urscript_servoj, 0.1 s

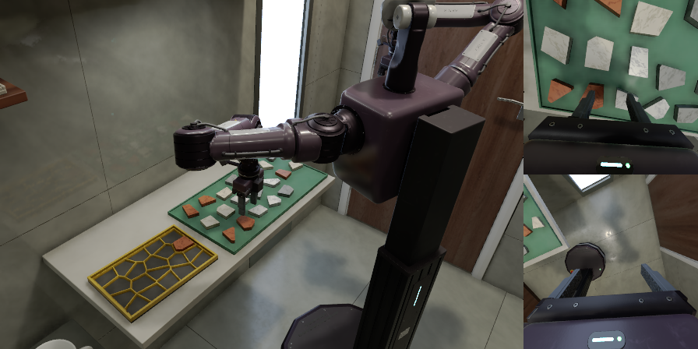R joints 8 134 5 123 -73 43 128, 355 -366 313, 0 0 -100, 0 -100 0, 110. L joints 95 72 -114 131 -75 -11 -8, 323 267 52, 0 1 -100, 41 -91 -1, 58. Torso joints 750. Base. Camera -572 862 908, 67 -48 -56, -56 -82 3
servoj([0.1344, 2.3424, 0.0894, 2.1401, -1.2806, 0.7586, 2.2389]) # right
rq_move(0) # right
servoj([1.6614, 1.2484, -1.9826, 2.2930, -1.3081, -0.1954, -0.1399]) # left
rq_move(122) # left
set_torso([0.750])
set_base([0.000, 0.000, 0.0000])

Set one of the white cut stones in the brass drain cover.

servoj([0.1375, 2.3404, 0.0879, 2.1429, -1.2810, 0.7577, 2.2399]) # right
servoj([1.6389, 1.1479, -1.9752, 2.2892, -1.2885, -0.2006, -0.0363]) # left
set_base([0.000, 0.000, -0.0002])
